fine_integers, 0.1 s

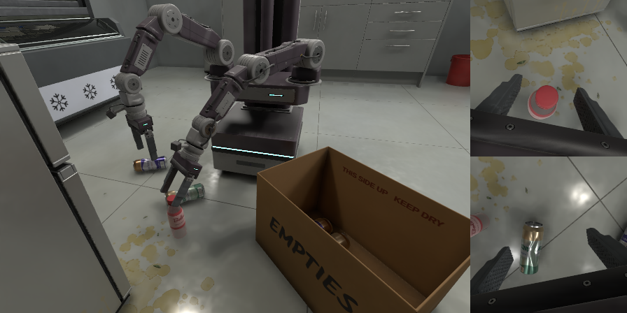R 470 -349 257, 0 0 -100, -48 -88 0, 110. L 607 -175 187, 51 -34 -79, -55 -83 0, 78. Camera 1106 233 705, -81 -28 -52, -31 95 -3
46952,-34865,25666,-30394,7766,2,11000,60692,-17477,18742,26886,-8073,9237,7800

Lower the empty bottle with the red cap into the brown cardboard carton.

46949,-34863,25629,-30394,7767,5,11000,60653,-17403,17074,26867,-8068,9271,7800
